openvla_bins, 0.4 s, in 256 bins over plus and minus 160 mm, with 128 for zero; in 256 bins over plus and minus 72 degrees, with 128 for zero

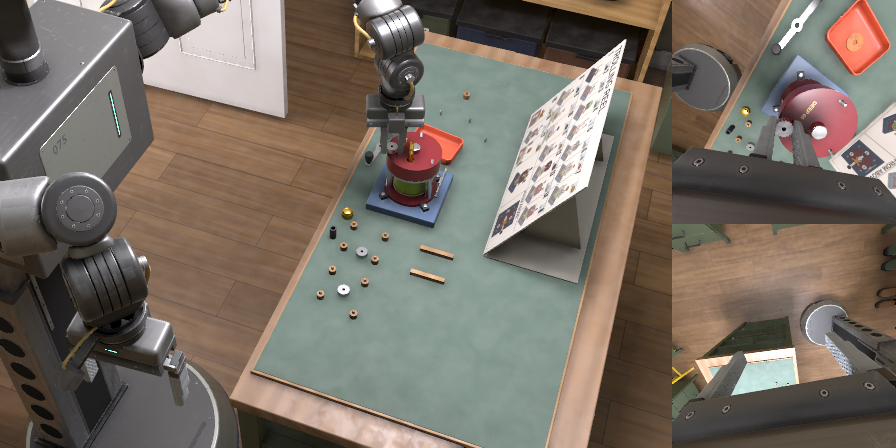R -247 194 1096, -2 66 76, -96 -22 17, 110. L 113 -156 1800, -1 66 76, 100 0 2, 22. Base. Camera 1418, 2 -65 -76

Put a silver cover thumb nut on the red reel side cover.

128 128 128 128 128 128 255 128 128 128 127 176 184 86 128 128 128
